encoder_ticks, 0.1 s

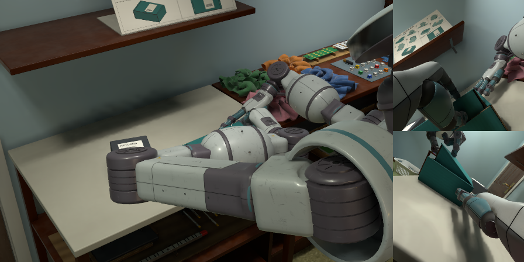R joints 78 23 -17 51 84 -99 -88, 836 -238 773, -3 32 -95, -8 94 32, 34, tips 73 128 92, 37 176 122, 6 189 126. L joints 103 24 -101 124 -9 -94 97, 670 -109 909, 63 -8 -77, -77 10 -63, 16, tips 22 -32 153, 23 -83 154, 9 -54 89. Torso joints 401. Base. Camera -320 765 1732, 71 -48 -52, -57 -82 -2
2933,2305,1858,2632,3004,917,1043,34,73,128,92,37,176,122,6,189,126,3222,2325,899,3463,1949,982,3149,16,22,-32,153,23,-83,154,9,-54,89,401,0,0,2048

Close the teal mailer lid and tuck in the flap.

2933,2305,1858,2633,3004,916,1041,35,73,128,91,39,179,115,6,189,126,3223,2333,921,3471,2011,997,3132,1,22,-34,152,23,-81,154,9,-54,89,401,0,0,2048
